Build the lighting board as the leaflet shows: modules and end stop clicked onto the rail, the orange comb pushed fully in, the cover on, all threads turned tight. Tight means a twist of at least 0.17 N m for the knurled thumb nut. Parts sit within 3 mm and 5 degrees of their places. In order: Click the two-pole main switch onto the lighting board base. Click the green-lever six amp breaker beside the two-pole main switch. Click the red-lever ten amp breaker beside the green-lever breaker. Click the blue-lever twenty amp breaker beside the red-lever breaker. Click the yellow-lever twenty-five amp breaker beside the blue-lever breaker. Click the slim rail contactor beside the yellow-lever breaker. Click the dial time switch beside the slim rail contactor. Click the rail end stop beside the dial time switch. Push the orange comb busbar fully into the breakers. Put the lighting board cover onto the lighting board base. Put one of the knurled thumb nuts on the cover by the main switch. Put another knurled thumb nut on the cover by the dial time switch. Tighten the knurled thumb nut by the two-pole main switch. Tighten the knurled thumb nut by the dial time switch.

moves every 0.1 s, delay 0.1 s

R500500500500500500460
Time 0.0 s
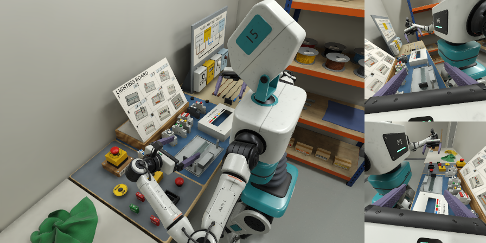C539 R557676514463543418414518548128e649677552 L501675422560535572575505434128e510677324

R494503501502500500460
R485507502504500499460
R476510503507500498500e477500511
R468513504509500498460e464510511
R463516505510500498472e456513510
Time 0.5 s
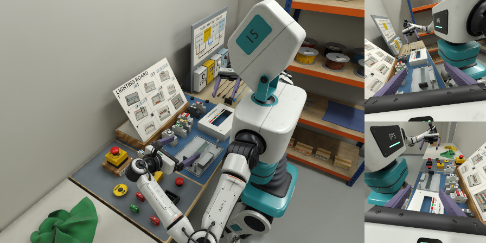C539 R550680514465550421414516549088e643675555 L501675422560535572575505434128e510677324

R459518506512500498500
R457519506513500498500
R455519507513500498500
R455519507513500498500
R456519507514501498500
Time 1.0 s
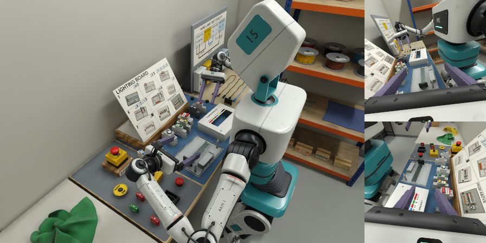C539 R524691518469570436414509550066e611681559 L501675422560535572575505434128e510677324

R457518507513501498500
R461516507512500499500
R466514506510500499500
R475511504508501499500
R484507503505501500500
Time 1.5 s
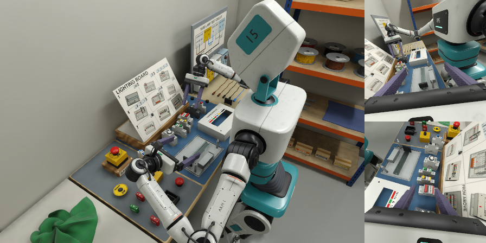C539 R506698521472582450414502551066e593678556 L501675422560535572575505434128e510677324

R493503502
R498501501
R500500500500500500500
hold
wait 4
R498509498
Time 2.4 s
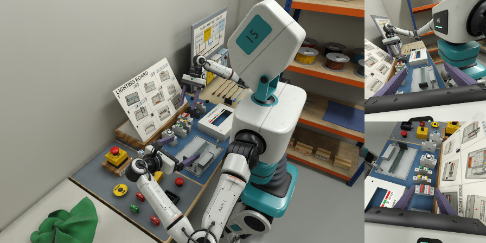C539 R503700521472584453414500552066e589677555 L501675422560535572575505434128e510677324

R497518495500499500500
R496524494
R496526494
R497523494
R498517496
